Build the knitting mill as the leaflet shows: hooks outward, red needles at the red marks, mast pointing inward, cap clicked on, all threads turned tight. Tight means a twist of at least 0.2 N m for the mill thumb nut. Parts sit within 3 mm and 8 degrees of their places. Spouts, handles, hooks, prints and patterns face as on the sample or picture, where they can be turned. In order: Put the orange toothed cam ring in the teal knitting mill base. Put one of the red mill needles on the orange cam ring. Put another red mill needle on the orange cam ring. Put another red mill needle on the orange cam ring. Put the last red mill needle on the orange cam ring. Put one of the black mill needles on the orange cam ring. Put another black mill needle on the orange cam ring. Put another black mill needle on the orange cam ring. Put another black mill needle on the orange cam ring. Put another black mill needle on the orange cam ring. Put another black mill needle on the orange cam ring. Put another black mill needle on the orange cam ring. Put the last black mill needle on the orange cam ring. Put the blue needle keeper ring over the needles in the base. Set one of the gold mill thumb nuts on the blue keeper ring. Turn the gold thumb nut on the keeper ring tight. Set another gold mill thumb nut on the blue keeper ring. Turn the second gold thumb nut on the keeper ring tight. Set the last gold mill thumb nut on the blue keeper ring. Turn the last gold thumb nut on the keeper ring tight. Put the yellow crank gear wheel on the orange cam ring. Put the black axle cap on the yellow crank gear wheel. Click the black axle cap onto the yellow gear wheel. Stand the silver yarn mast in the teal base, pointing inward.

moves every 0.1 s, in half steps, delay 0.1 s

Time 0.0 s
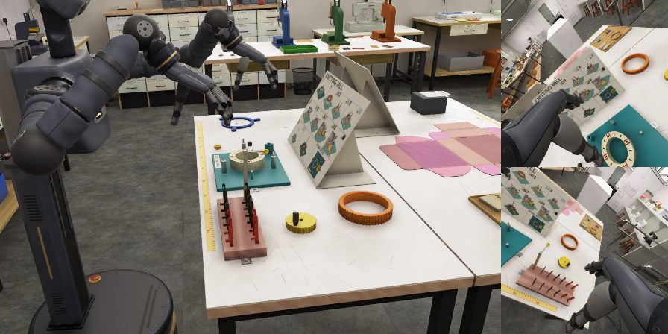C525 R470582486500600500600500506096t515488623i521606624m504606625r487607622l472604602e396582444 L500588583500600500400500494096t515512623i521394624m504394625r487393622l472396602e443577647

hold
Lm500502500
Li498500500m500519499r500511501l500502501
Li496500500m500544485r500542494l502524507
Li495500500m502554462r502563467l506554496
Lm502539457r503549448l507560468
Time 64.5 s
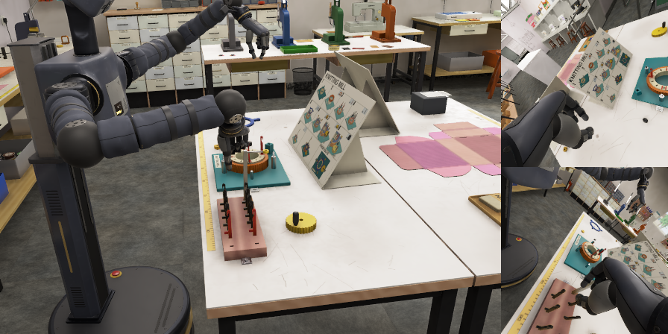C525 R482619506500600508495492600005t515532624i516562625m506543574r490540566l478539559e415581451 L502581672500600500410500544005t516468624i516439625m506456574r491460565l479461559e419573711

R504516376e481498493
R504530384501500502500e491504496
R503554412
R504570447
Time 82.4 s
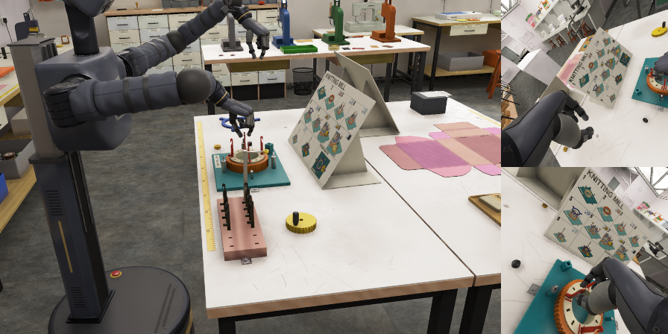C525 R490634604509600499599491504005t515533624i515561625m507544570r490540565l478539557e461572524 L502581672500600500410500544005t516468624i516439625m506456574r491460565l479461559e418573711

R492448472500510500500i500499500m500500502
R484436446501520502500m500500502l500500501
R476448414501532502500m500500502e488464448
R469470389499542503500t500499500i500501500e486474438
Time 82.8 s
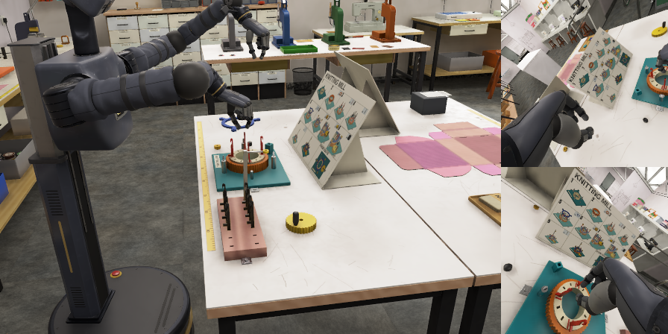C525 R488624598509600499600491496004t515533624i515561625m506544573r490540566l479539559e460567519 L502581672500600500410500544005t516468624i516439625m506456574r491460565l479461559e418573711

R467486378499546503500i500501500e484484430
R467496378499548503500e475462431
R471500376499548503500e463440436
R474500374499548503500e455434434
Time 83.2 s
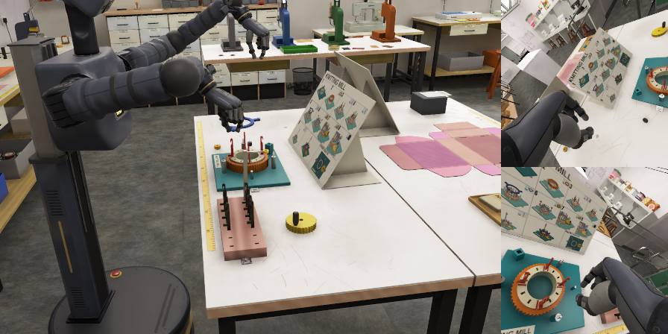C525 R481620573507600497593492464005t515532624i516561625m506544574r490540566l479539559e456560504 L502581672500600500410500544005t516468624i516439625m506456574r491460565l479461559e418573711

R479500374501548502500e453456430
R485500372501548502500e449466428
R494502371499548503500e448480426
R501502371499550503500e450500422
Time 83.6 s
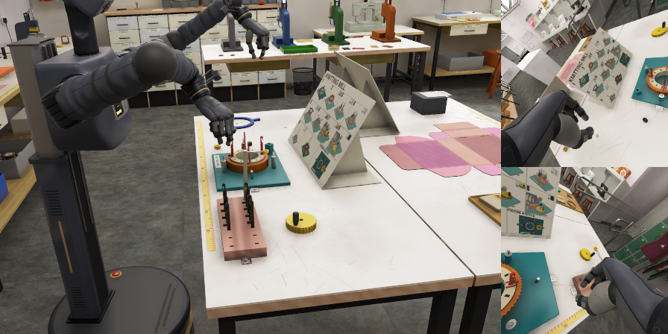C525 R476619546505600496575494434006t515532624i516561625m506544574r490540566l479539559e446550488 L502581672500600500410500544005t516468624i516439625m506456574r491460565l479461559e418573712

R505502371501548502500e449514424
R511500372501548502500e446518427
R515502374500548500500e449522435
R517506375500546500500e453526445
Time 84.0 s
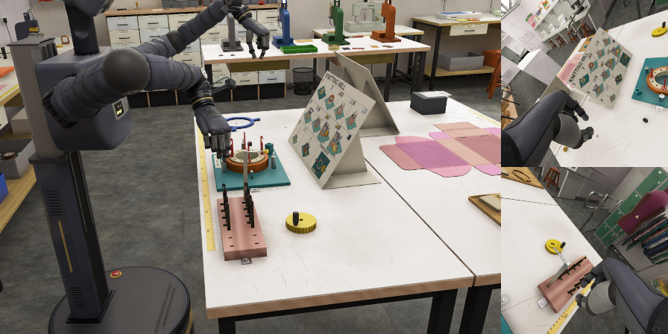C525 R477620518502600496547496412006t515532624i516561625m506544574r490540566l479539559e434551472 L502581672500600500410500544005t516468624i516439625m506456574r491460565l479461559e418573712

R518516377500546500500e457528451
R516530383500544500500e466530462
R512552414500532500500e484536475
R507568448500518500500e501544487
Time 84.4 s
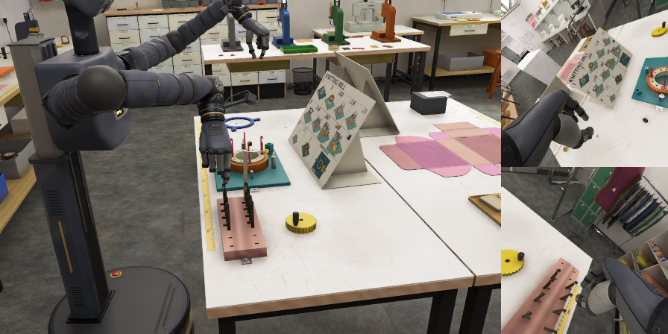C525 R481623492500600497514497401006t515532624i516562625m506544574r490540566l479539559e425558461 L502581672500600500410500544005t516468624i516439625m506456574r491460565l479461559e418573711

R505562478500508500500e506532494
R501542494t500503500i500497500
R499518503i500496500
R499504503t500503500i500496500
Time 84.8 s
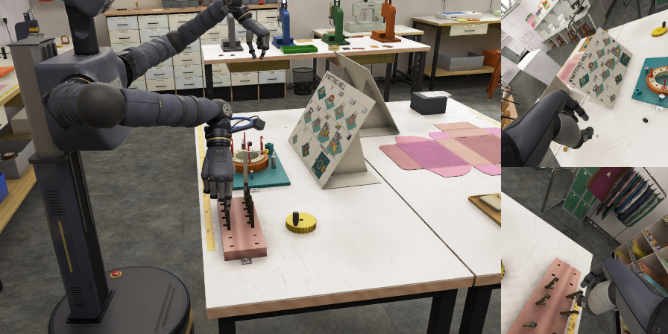C525 R482636484500600497505497400005t515533624i516561625m506544574r490540566l479539559e425564459 L503581672500600500410500544005t516468624i516439625m506456574r491460565l479461559e418573711

R500500500t500503500i500496500
Ri500496500
Rt500503500i501496500
Rt500503500i501495500
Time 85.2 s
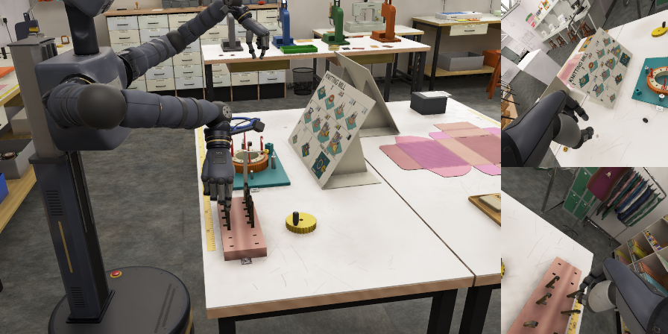C525 R482636485500600497505497400000t515537624i516556625m506544574r490540566l479539559e425565459 L502581672500600500410500544005t516468624i516439625m506456574r491460565l479461559e418573711

Rt500503501
Rt500502499i500496498r500500499
Rt501506498i501493497m500500497r500500497l500500498
Rt501507497i501494497
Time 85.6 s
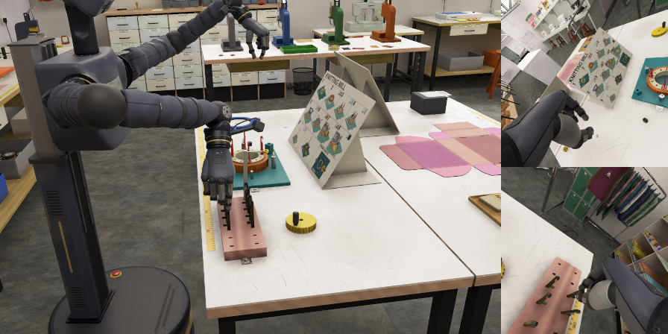C525 R482636485500600497505497400000t515537625i517553626m506544574r490540566l479539559e425565459 L502581672500600500410500544005t516468624i516439625m506456574r491460565l479461559e418573711

Rt501509498i501493498m500500497r500500497l501500497
Rt501508498m500500497r500500497
Rm500500497r500500497l501501498
Rm500500497r500500497l500500498
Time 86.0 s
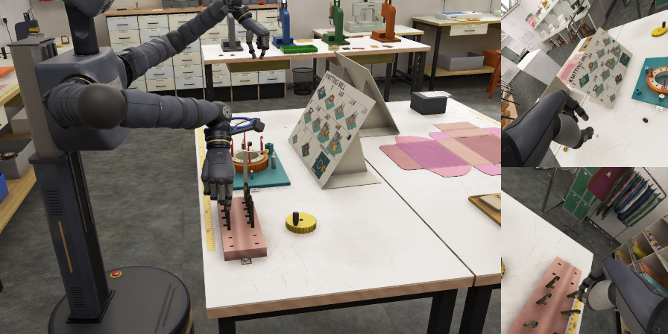C525 R482636485500600497505497400000t515539624i516553626m506544570r490540562l479539556e425565459 L502581672500600500410500544005t516468624i516439625m506456574r491460565l479461559e418573711

R500496500
R500484500m500500497r500501498l500500498
R500464500
R499430503
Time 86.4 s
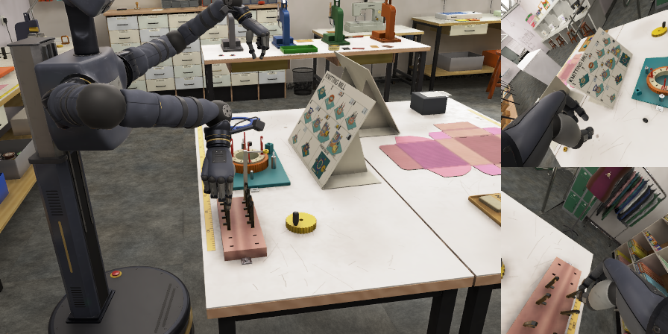C525 R482635485500600497505497400000t515539624i516553626m506544567r490540559l479540554e425564459 L502581672500600500410500544005t516468624i516439625m506456574r491460565l479461559e418573711

R500402507498496501500m500501499r500501499l500501499
R502384518498490501500e487454506
R505380530500482500500e487436518
R509384547500470500500e490430525
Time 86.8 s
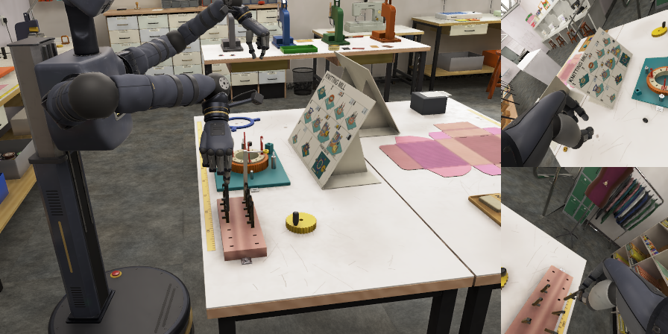C525 R482615486500600497509497400000t515539624i516553626m506545565r490541558l478541552e422558459 L502581672500600500410500544005t516468624i516439625m506456574r491460565l479461559e418572711

R510394565497460499500e498438530
R513410584497450499500r499501499e500436538
R516430596498442501500e501440539
R519448604500436500500e508460535
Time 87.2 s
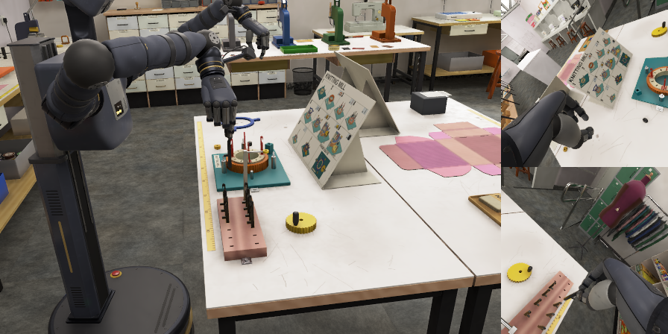C525 R485592500502600496537495407000t515539624i516553626m506545565r490542558l478541552e421543465 L502581672500600500410500544005t516468624i516439625m506456574r491460565l479461559e418572712

R519464607499434498500e514476529
R519480607499432498500e519486526
R519490607501432497500e524498523
R519498607502434499500e532510520
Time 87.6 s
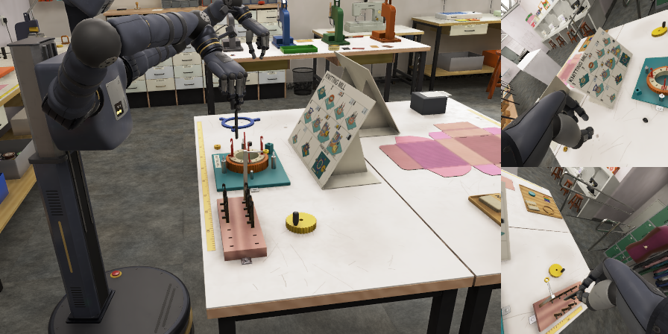C525 R489584523504600496577494436000t515539624i516553626m506545565r490542557l478541552e424536473 L502581672500600500410500544005t516468624i516439625m506456574r491460565l479461559e418572711

R519504607502434499500e535514521
R520510606501432497500e536516522
R520516606501432497500e537518524
R520528606502434499500e541524526
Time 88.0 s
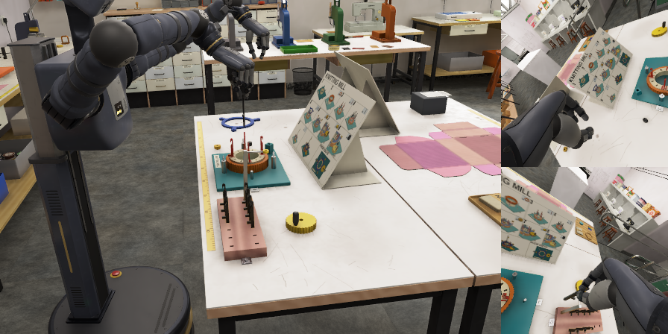C525 R493584547506600498598493481000t515539624i516553626m506545565r490542557l478541552e431538478 L502581672500600500410500544005t516468624i516439625m506456574r491460565l479461559e418573711

R520540606503434498500e544532529
R520560601503436498500e549544528
R519578590503442498500e552554529
R515600571503456501500e547558525
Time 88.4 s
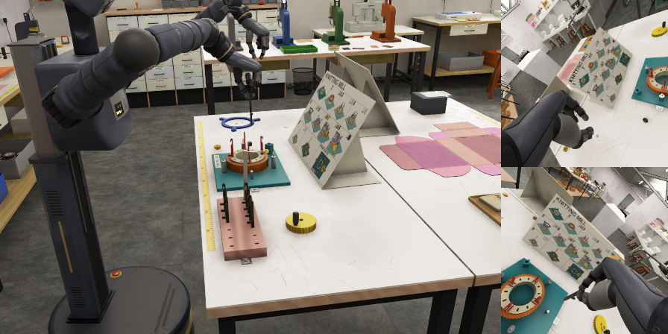C525 R497592570508600501595492530000t515539624i516553626m506545565r490542557l478541552e441544486 L502581672500600500410500544005t516468624i516439625m506456574r491460565l479461559e418573711

R511614550503468501500e541562519
R506610527502482499500e530560509
R503596508502494499500e521552503
R500570500e513536501
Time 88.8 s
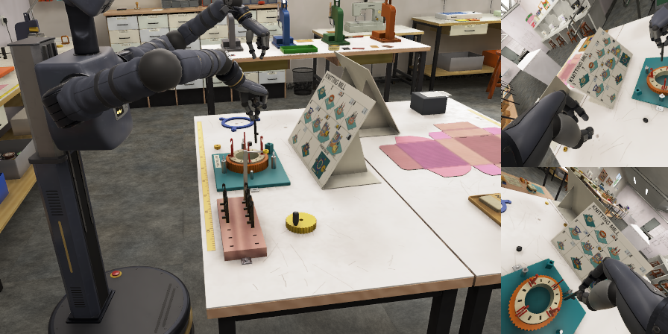C525 R499614582507600504584492554000t515539624i516553626m506545565r490542557l478541552e450556491 L502581672500600500410500544005t516468624i516439625m506456574r491460565l479461559e418573712

R499544498
R499522498
hold
hold
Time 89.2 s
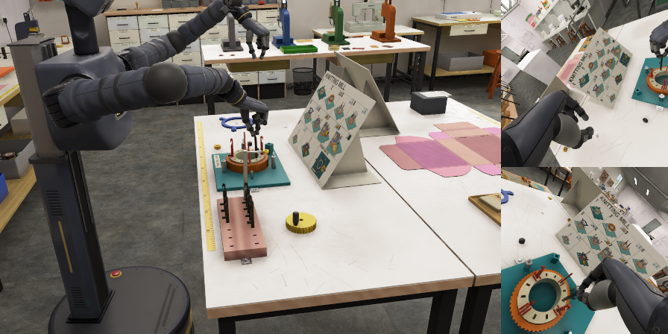C525 R499625582507600504584492554000t515539624i516553626m506545565r490542557l478541552e452562491 L502581672500600500410500544005t516468624i516439625m506456574r491460565l479461559e418573711

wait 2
R500504500501498502500
R502510499500496504500
R502512499
R500510500
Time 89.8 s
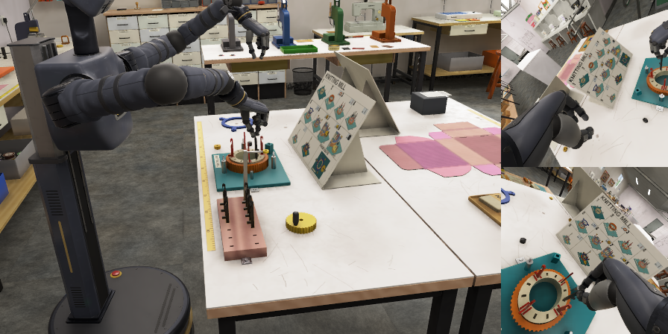C525 R499626582506600505583493555000t515539624i516553626m506545565r490542557l478541552e452562491 L502581672500600500410500544005t516468624i516439625m506456574r491460565l479461559e418573711

R499506498
hold
R500500500
hold
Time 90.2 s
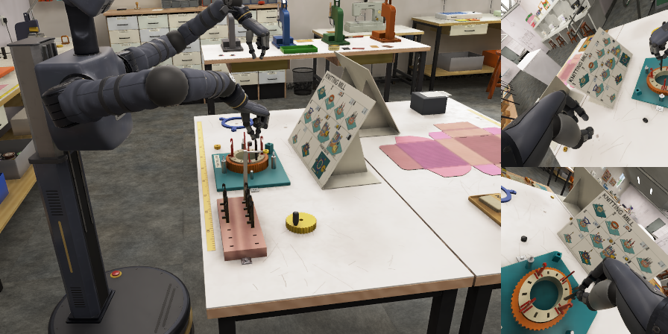C525 R499628582505600505583493555000t515539624i516553626m506545565r490542557l478541552e452563490 L502581672500600500410500544005t516468624i516439625m506456574r491460565l479461559e418573711

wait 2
R500512500
R499524498
R499530498
R500528500
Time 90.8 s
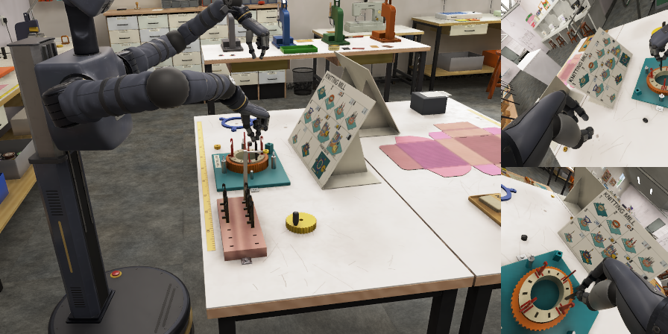C525 R499630582505600505583493555000t515539624i516553626m506545565r490542557l478541552e452565491 L502581672500600500410500544005t516468624i516439625m506456574r491460565l479461559e418573711

R500516500
hold
hold
Rt501505498i501494498
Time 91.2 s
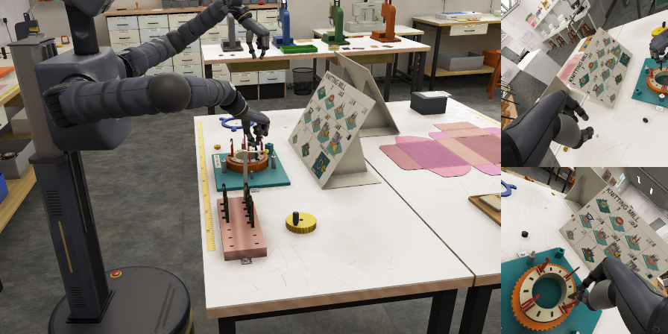C525 R499634582505600505583493555000t515539624i516553626m506545565r490542557l478541552e453567491 L502581672500600500410500544005t516468624i516439625m506456574r491460565l479461559e418573711

Rt500502499i500498499
Rt500499500i500501500
Rt500498500i500502500
Rt500497500i499503500
Rt500496500i499504500
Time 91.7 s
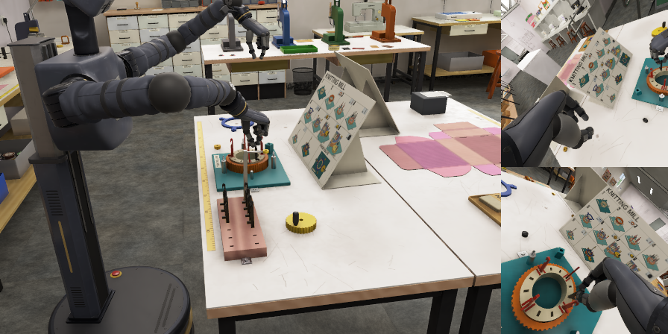C525 R499634582505600505583493555000t515537624i516555626m506545565r490542557l478541552e453567491 L502581672500600500410500544005t516468624i516439625m506456574r491460565l479461559e418573711

Rt500496500i499506500m500500502r500499504l501498502
Rt500498500m500497505l501498503
Rm500498505l500499505
Ri500501500m500500502r500500502l500500504
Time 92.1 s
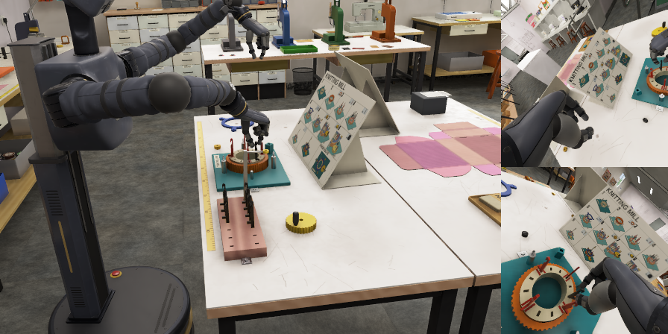C525 R499634582505600505583493555004t515533624i515560626m507543569r490541561l479539555e453567491 L502581672500600500410500544005t516468624i516439625m506456574r491460565l479461559e418573711

Rm500500502r500500502
Rm500500502r500500502l501500502
R500498500m500499503r500500502
R500484500m500500502r500500502
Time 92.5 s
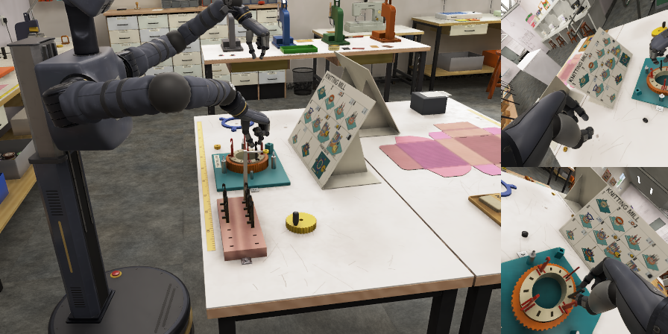C525 R499634582505600505583493555004t515533624i516561626m507543571r490541563l479539559e453567491 L502581672500600500410500544005t516468624i516439625m506456574r491460565l479461559e418573711

R499464498m500500502l500500501
R498436485500508500500m500501502r500500501e485458491
R497414466500522500500r500499501e474442481
R496416438500540500500
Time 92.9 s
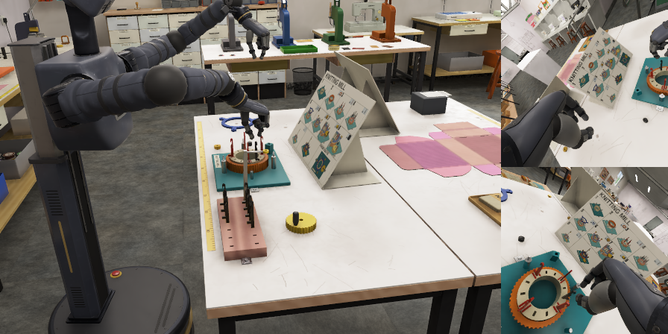C525 R499624579506600504586493551004t515533624i516561626m507543574r490541565l478539560e451563490 L503581672500600500410500544005t516468624i516439625m506456574r491460565l479461559e418573711

R496432412498556501500t500499500
R497454400499564503500
R500470396499566503500e467476467
R500482396498566501500e470480472 L500500500
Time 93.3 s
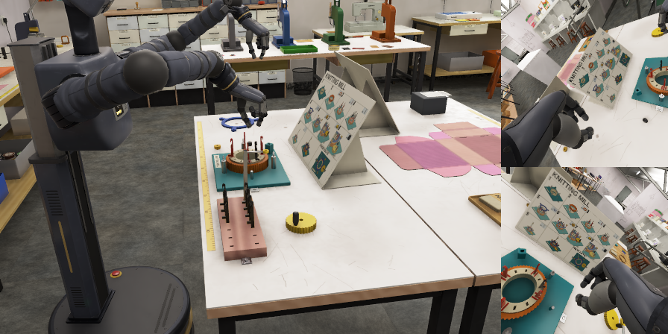C525 R498610561506600502599494512005t515532624i516561626m507544575r490540566l478539560e444554482 L502581672500600500410500544005t516468624i516439625m506456574r491460565l479461559e418573711

R498490397498568501500e473482477
R498496397498568501500e477488479
R497498395499568503500e480496480
R499502394499568503500e483500480
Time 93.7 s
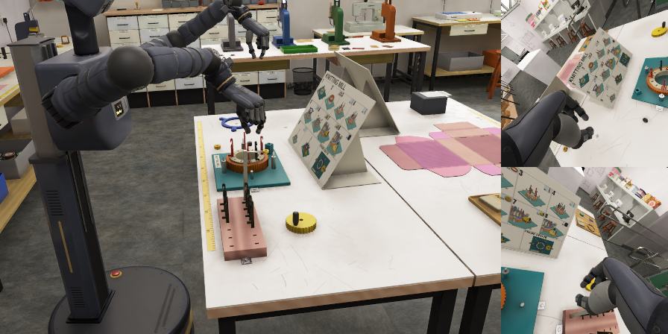C525 R498608538506600499593494463005t515532624i516561626m507544575r490540566l478539560e437550476 L502581672500600500410500544005t516468624i516439625m506456574r491460565l479461559e418573711

R499504394499568503500e486504483
R499508394498568501500e488504484
R497516395498568501500
R498524397499568503500
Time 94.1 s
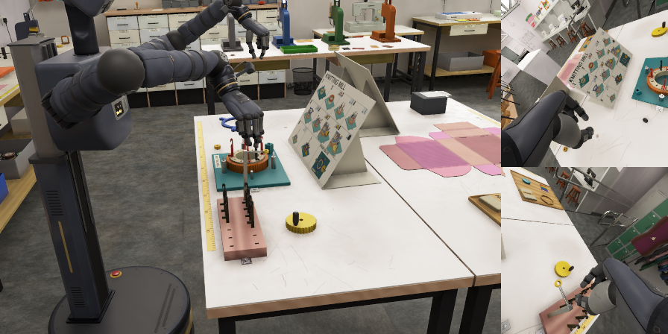C525 R497609515504600497563496423005t515532624i516561626m507544575r490540566l478539560e434551471 L502581672500600500410500544005t516468624i516439625m506456574r491460565l479461559e418573712

R498534397499566503500
R499552398501564502500e498528485
R499570410500558500500e502530489
R499586439498540501500
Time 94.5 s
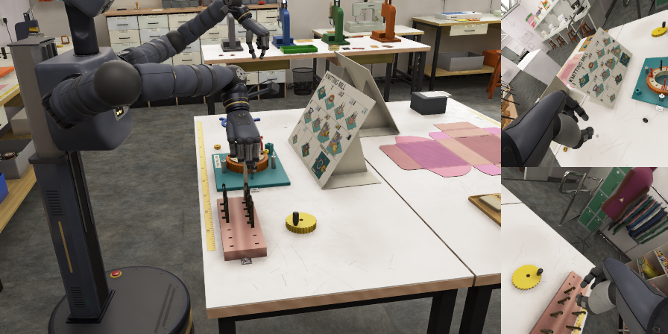C525 R497618493501600497519497402005t515532624i516561626m507544575r490540566l478539560e432556467 L502581672500600500410500544005t516468624i516439625m506456574r491460565l479461559e418573712

R498590468498520501500
R500570488
R501544497t500504500i500495500
R501520502t500505500
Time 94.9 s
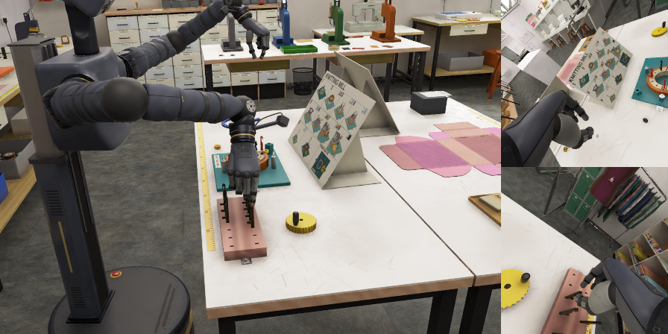C525 R497635487500600497505497400005t515532624i516561626m507544575r490540566l478539560e435564467 L502581672500600500410500544005t516468624i516439625m506456574r491460565l479461559e418573711

Rt500505500i501494500
Rt500505500i501494500
Rt500504500i501494499
Rt500501500i500497499
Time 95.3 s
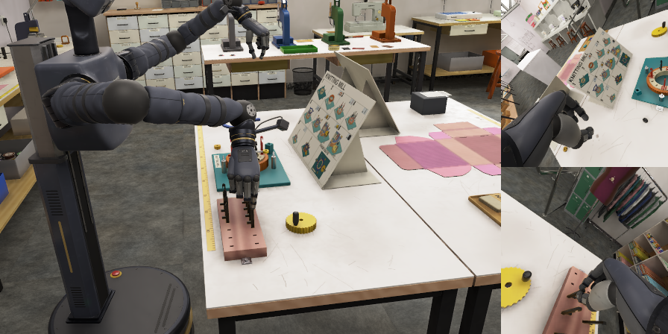C525 R497636487500600496505496400000t515538625i516554626m507544575r490540566l478539560e435565467 L502581672500600500410500544005t516468624i516439625m506456574r491460565l479461559e418573711

Rt501505498i501494498m500500499l500500499
Rt501508497i501492497m500500497r500500497l501500497
hold
Rm500500497r500500497l501501497
